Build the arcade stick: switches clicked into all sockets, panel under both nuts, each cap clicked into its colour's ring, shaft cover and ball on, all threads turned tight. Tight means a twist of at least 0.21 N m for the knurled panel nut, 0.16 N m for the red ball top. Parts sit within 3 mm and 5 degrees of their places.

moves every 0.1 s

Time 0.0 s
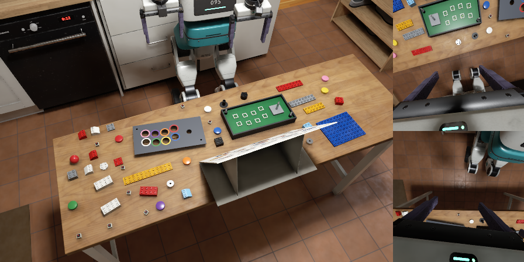C557 R464703498500600500598500522128e407652545 L549707494500600500403500478128e598652550

hold
R500498500 L500498500
R500494500e500494500 L500494500e500494500
R500489500e500488500 L500489500e500488500
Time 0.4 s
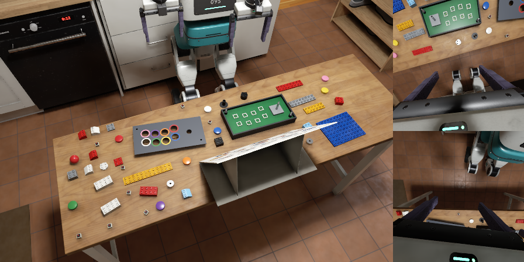C557 R464701498500600500597500522128e408651545 L549705494500600500403500478128e598651550

R500484500e500483500 L500483500e500483500
R500479500e500480500 L500479500e500480500
R500474500e501478500 L500474500e499478500
R500475500e501478500 L500475500e499479500
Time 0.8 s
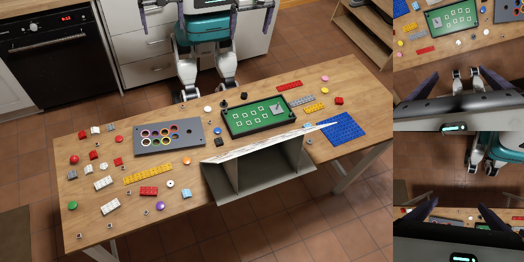C557 R464691498500600500597500522128e408642545 L549695494500600500403500478128e597643550

R500479500e501479500 L500479500e500479500
R500481500e500479500 L500481500e500480500
R500480500e500480500 L500480500e500480500
R500479500e500480500 L500480500e500480500
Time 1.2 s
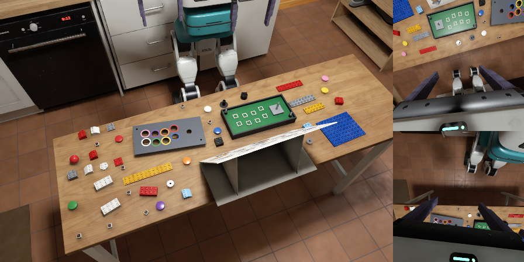C557 R464682498500600500597500522128e408633545 L549686494500600500403500478128e597633550

R500481500e500480500 L500481500e500480500
R500481500e500480500 L500481500e500480500
R500480500e500480500 L500480500e500480500
R500480500e500480500 L500480500e500480500
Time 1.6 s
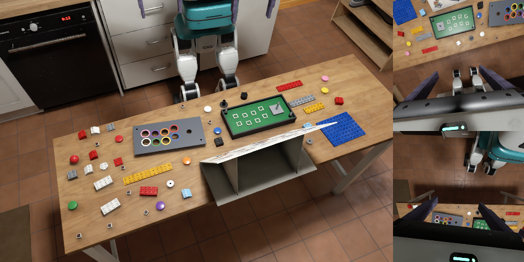C557 R464673498500600500597500522128e408624545 L549677494500600500403500478128e597624550

R500481500e500480500 L500480500e500480500
R500480500e500480500 L500480500e500480500
R500480500e500480500 L500480500e500480500
R500480500e500480500 L500480500e500480500
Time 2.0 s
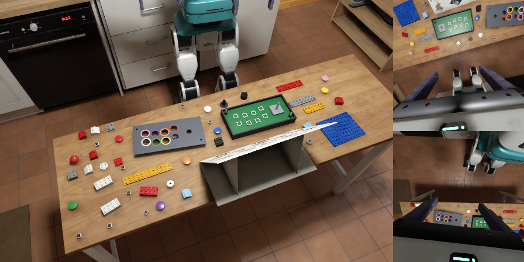C557 R464664498500600500597500522128e408615545 L549668494500600500403500478128e597615550

R500481500e500480500 L500481500e500480500
R500482500e499481500 L500483500e501481500
R500486500e498482499 L500487500e502482499
R500492500e498488499 L500492500e502487499
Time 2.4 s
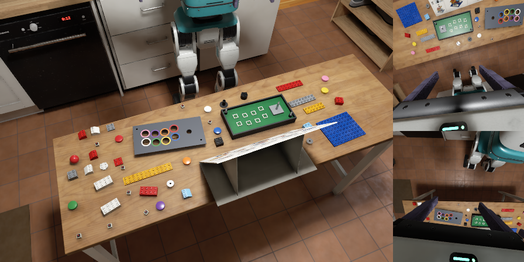C557 R464657498500600500597500522128e408606545 L549661494500600500403500478128e598607550

hold
hold
hold
hold
hold
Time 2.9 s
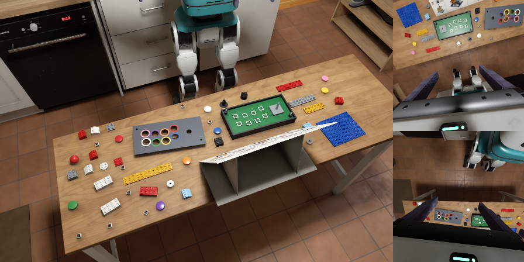C557 R464657498500600500597500522128e407605544 L549661494500600500403500478128e598606550

L500499500 B500500499
B503500495
B506500487
B510500479
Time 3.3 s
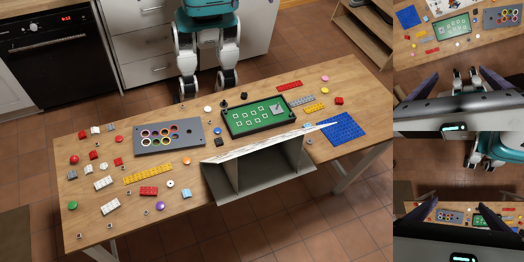C557 R462657497500600500598500520128e407605545 L547661492500600500402500480128e597606547

L499500499 B514500471
B518499464
B521499457
R499500500 B524499450
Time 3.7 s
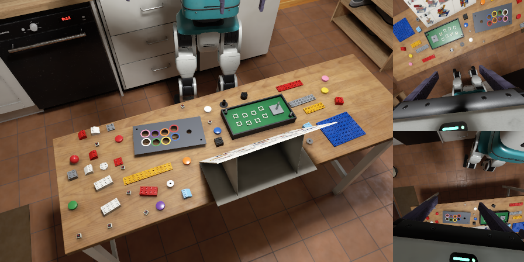C557 R452657496500600500600500508128e403605549 L535660480500600500400500492128e592606530

R499500500 B527499444
R499500500 L499500500 B530498439
B532498434
B534498429
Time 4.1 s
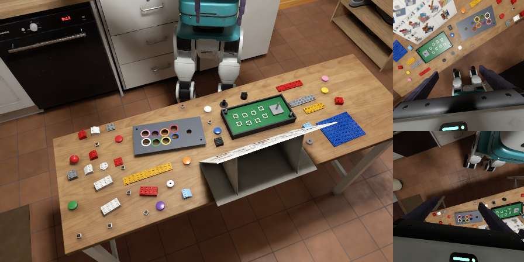C557 R434657496500600500599500488128e397605558 L513661464500600500401500512128e580606503

B535498426
B537497423
B538497421
B539497420
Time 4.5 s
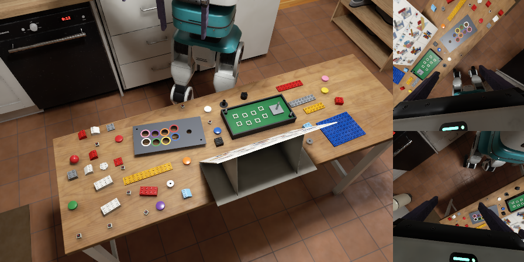C557 R414657500500600500594500465128e393605569 L483661451500600500406500535128e557606473

L499500500 B539497419
B538497419
B538497421
B537497423
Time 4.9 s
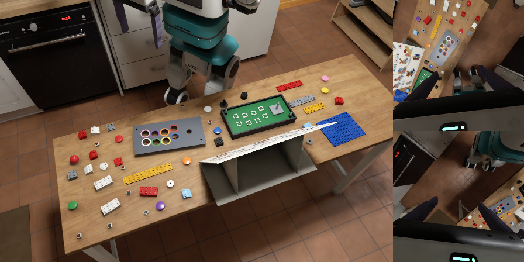C557 R395657510500600500582500443128e391605582 L449661445500600500418500557128e527606448

B536498425
B534498428
B533498433
B530498438
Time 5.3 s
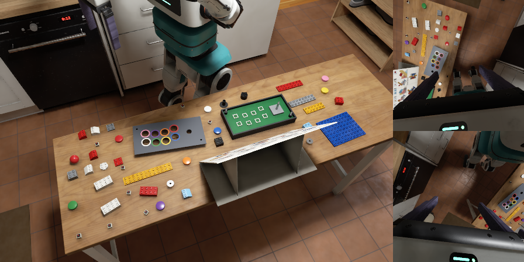C557 R380657522500600500568500426128e392605594 L419661447500600500432500574128e495606433

B527498443
L501500500 B524499448
B522499455
B519500462
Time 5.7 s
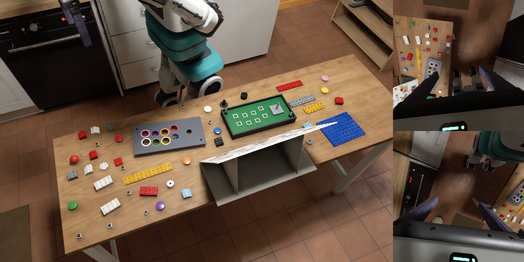C557 R372657533500600500555500417128e395605602 L398661452500600500444500583128e470606427

B515500470
L501500499 B511500477
B507500485
R501500499 B503500493
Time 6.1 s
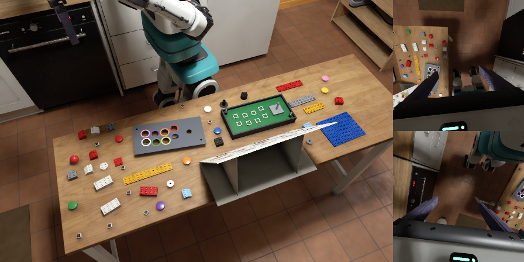C557 R369657537500600500550500413128e397605605 L390661455500600500450500586128e458606425

B500500501
L501499500 B500500507
R500499500 B500500514
B501500520
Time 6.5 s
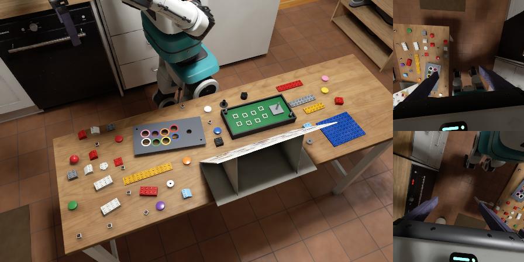C557 R368657534500600500553500415128e395605603 L393660453500600500447500585128e460606424

L500501499 B501500526
R500500499 B501500532
L501500499 B501500539
B502500544
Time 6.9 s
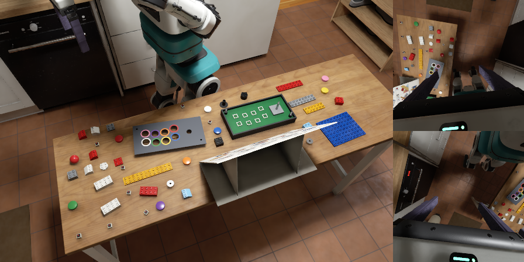C557 R367657522500600500562500421128e387605594 L401661443500600500438500579128e470606423

B502500549
B501500554
B501500559
R501500500 B502500564
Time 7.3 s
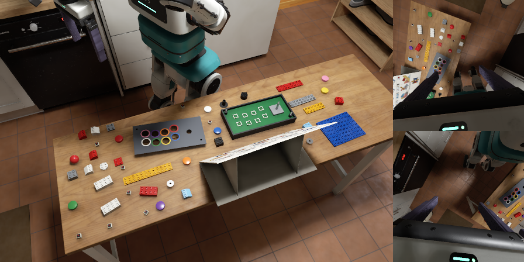C557 R369657502500600500574500433128e376605578 L415661431500600500426500567128e486606422

R500500499 B502500568
B502500571
B502500574
B502500576
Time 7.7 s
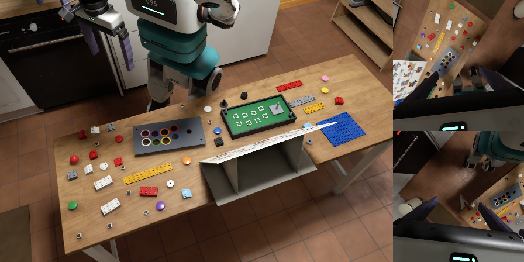C557 R375657477500600500587500451128e365605554 L436661418500600500413500549128e507606426

B502500579
L501500500 B502500581
B503500582
R501500500 B503500582
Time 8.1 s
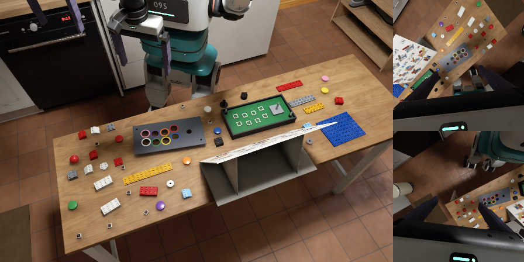C557 R389657452500600500597500475128e360605524 L463661411500600500403500525128e529606436

B502501583
B502501583
B502500582
B502500580
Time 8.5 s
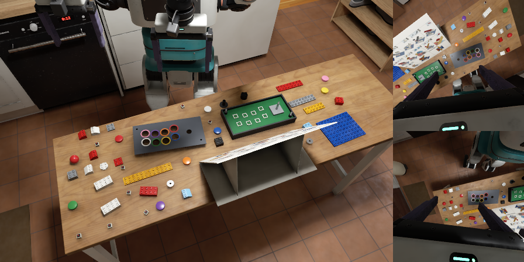C557 R409657432500600500600500500128e363605493 L491661410500600500400500500128e549606451

B502500578
B502500576
B502500574
B502500571
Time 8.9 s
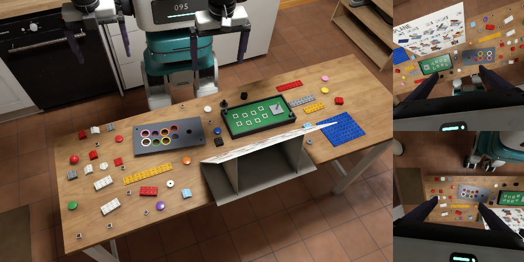C557 R431657417500600500597500523128e372605466 L516661415500600500403500476128e563606469

B502500567
B502500563
R499500500 B502500558
B502500553
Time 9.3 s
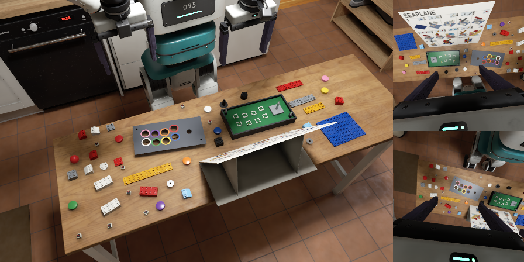C557 R451657410500600500591500541128e385605446 L535661424500600500409500458128e571606487

L499500499 B501500549
B501500544
B501500537
B501500531
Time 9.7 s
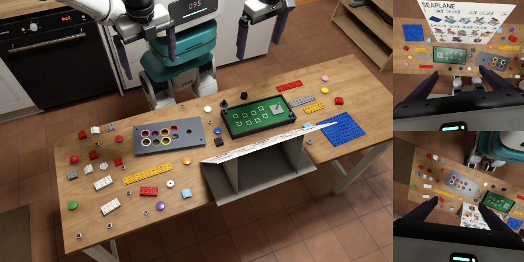C557 R465657407500600500585500553128e395605434 L547661432500600500415500447128e575606499

B501500525
R499500500 B501500519
B500500513
R499500500 L499500500 B500500507
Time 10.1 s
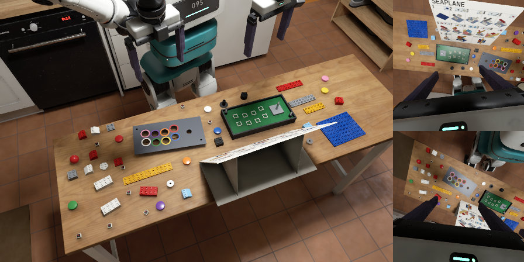C557 R471657406500600500582500557128e401605429 L551661435500600500418500443128e576606505

hold
hold
L500500499
hold
hold
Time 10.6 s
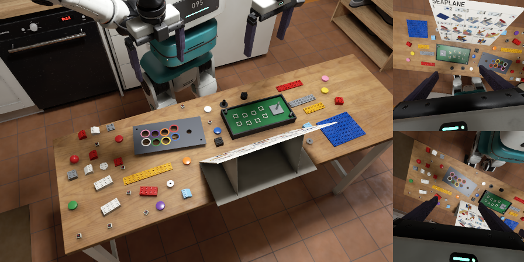C557 R471657406500600500582500557128e401605428 L551661435500600500418500443128e576606505

hold
R498501497
R495505492500502499500
R491510485499504499500
R485515479499505499500e487518490
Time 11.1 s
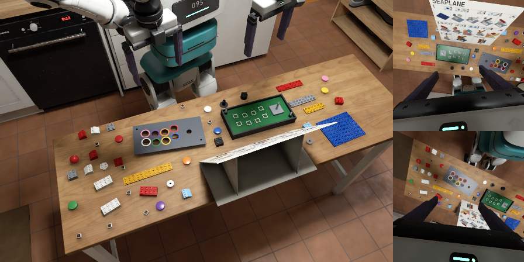C557 R469659403501600499584500555128e399607428 L551661435500600500418500443128e576606505

R480520474499506498500e482526487
R476527469499507498500e479530488
R473533467499508499500e478534489
R470539468499510499500e477539490
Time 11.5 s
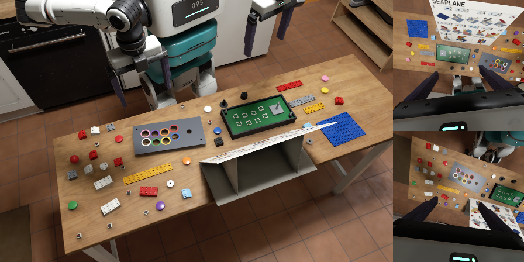C557 R459671390504600498589498546128e390621422 L551661435500600500418500443128e576606505

R467546470499511499500e476544493
R465551473500510500500e477547496
R465554478500510501500e479549499
R467557484500510501500
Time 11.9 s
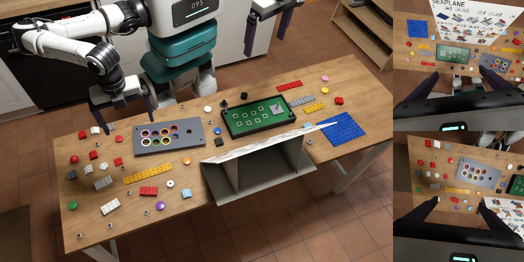C557 R444693378504600498595497531128e380641420 L551661435500600500418500443128e576606505

R470557490500510501500
R472554495500509502500
R475550499501508502500
R480546502501507502500
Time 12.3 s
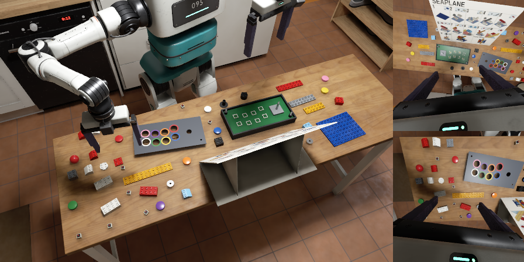C557 R431717375502600499599498517128e373662424 L551661435500600500418500443128e576606505

R484539505501506502500
R487531506500504502500
R491522505500503501500
R495513503
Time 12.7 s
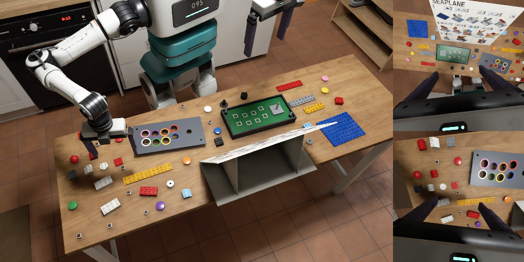C557 R425732377500600500599500510128e371674429 L551661435500600500418500443128e576606505

R498506501
hold
hold
R500513500500501500460
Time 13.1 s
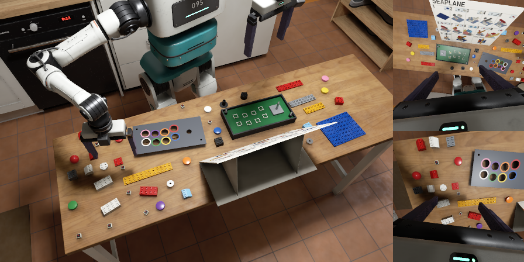C557 R425733378500600500600500510128e371675430 L551661435500600500418500443128e576606505

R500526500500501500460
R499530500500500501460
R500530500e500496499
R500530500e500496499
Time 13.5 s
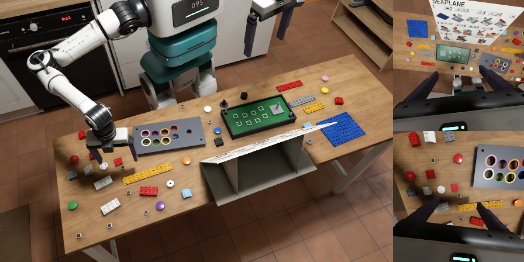C557 R425746378499600500600501509107e371675429 L551661435500600500418500443128e576606505

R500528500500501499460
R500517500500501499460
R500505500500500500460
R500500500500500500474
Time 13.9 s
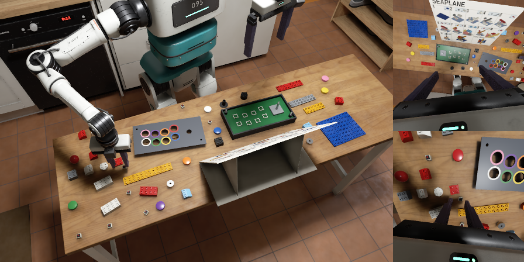C557 R424754378499600501600500508029e371674429 L551661435500600500418500443128e576606505

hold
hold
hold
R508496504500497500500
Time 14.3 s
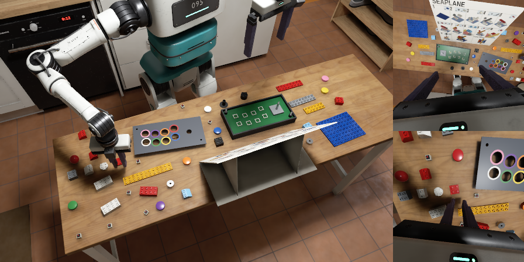C557 R425753378500600500600500508023e371675429 L551661435500600500418500443128e576606505

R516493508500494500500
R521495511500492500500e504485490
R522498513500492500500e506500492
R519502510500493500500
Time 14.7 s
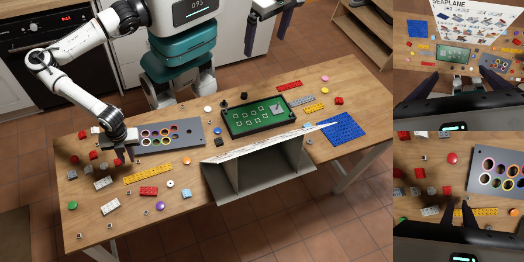C557 R433751382499600500598501519023e373671425 L551661435500600500418500443128e576606505

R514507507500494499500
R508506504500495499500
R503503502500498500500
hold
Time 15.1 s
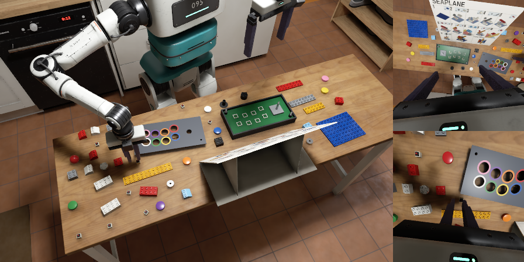C557 R437753384500600500597500526023e375677425 L551661435500600500418500443128e576606505

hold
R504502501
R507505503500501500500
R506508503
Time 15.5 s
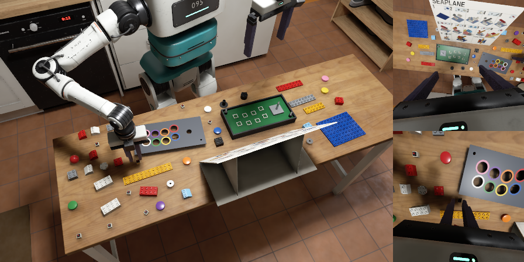C557 R438755385499600500597500525023e375680425 L551661435500600500418500443128e576606505

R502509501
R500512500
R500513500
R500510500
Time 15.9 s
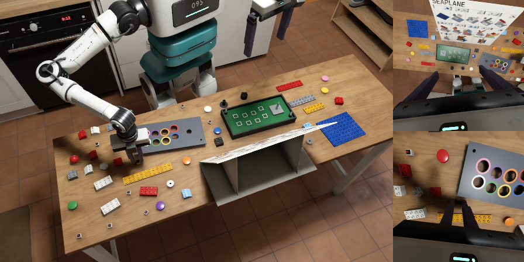C557 R439760386499600500597500525023e376683426 L551661435500600500418500443128e576606505

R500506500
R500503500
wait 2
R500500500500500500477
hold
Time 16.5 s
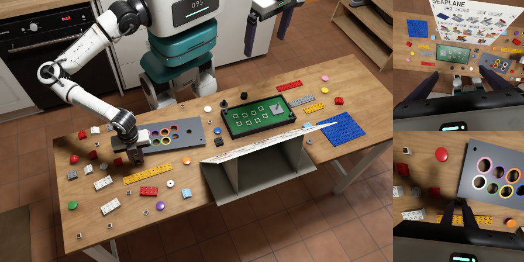C557 R439761385499600500597500525023e377684426 L551661435500600500418500443128e576606505

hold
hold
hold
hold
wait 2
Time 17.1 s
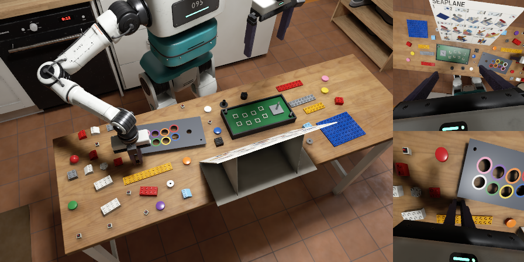C557 R439761385499600500597500525013e377684426 L551661435500600500418500443128e576606505

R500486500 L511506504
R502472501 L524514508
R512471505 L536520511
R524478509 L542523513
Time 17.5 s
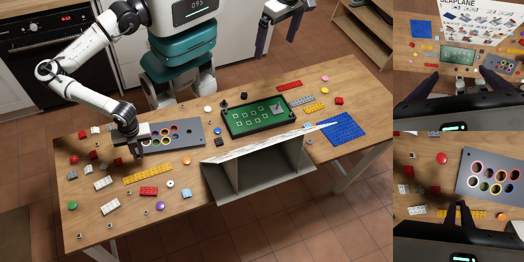C557 R442751387500600500597500525013e377681424 L563667439500600500418500443128e582609509

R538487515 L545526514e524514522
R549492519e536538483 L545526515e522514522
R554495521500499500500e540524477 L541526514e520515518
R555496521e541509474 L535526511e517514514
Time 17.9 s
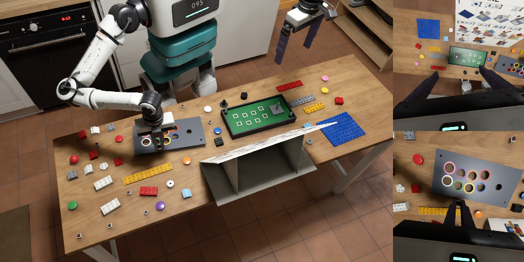C557 R464748395499600500597501525013e391694417 L582679445500600500418500443128e593616519

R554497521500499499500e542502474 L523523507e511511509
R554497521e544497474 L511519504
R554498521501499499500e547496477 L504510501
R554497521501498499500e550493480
